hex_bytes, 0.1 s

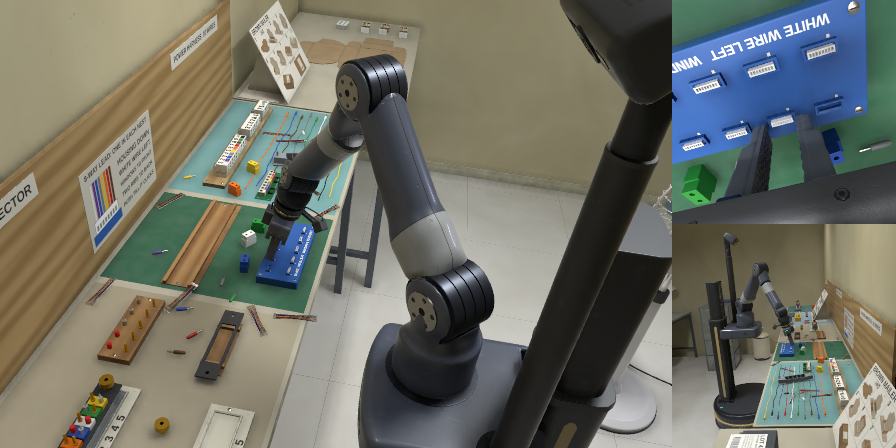R -83 879 1088, -26 96 5, -17 0 -98, 24. Base. Camera 922, 4 59 81, 100 -8 0

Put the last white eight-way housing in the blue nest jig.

7C579675780C7E57FCC79800800800
